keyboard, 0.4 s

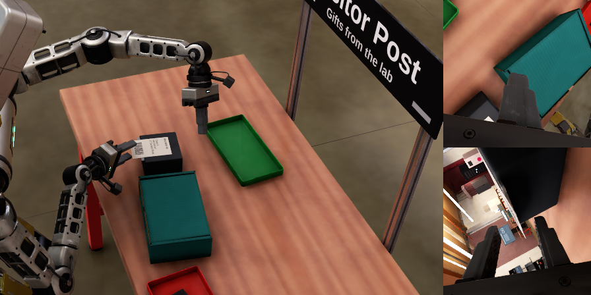R -188 1357 1439, 57 24 78, -30 95 -7, 40. L 20 1229 1398, 10 87 -49, -57 -35 -74, 0. Base. Camera 2239, 4 68 73, 100 -6 0

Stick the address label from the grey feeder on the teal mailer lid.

R> d8 r2 w2
